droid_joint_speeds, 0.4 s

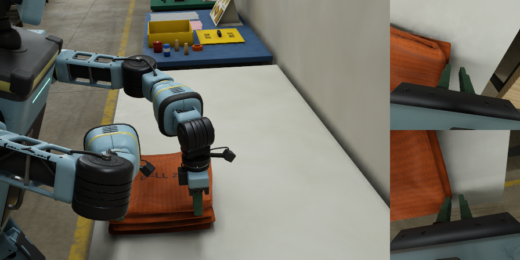R joints 106 32 -104 131 75 -77 98, 316 -89 894, 0 7 -100, 5 -100 -7, 20. L joints 107 -8 -101 60 91 -81 71, 511 -85 894, -1 4 -100, 5 -100 -4, 20. Torso joints 453. Base. Camera 483 -1129 1584, 3 91 -41, 100 -4 -3

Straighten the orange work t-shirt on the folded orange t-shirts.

[0.15, -0.08, 0.19, 0.02, 0.28, -0.14, 0.05, 0.82, 0.13, 0.13, 0.13, 0.19, 0.06, -0.12, 0.04, 0.81, 0.000, 0.000, 0.000, 0.000]
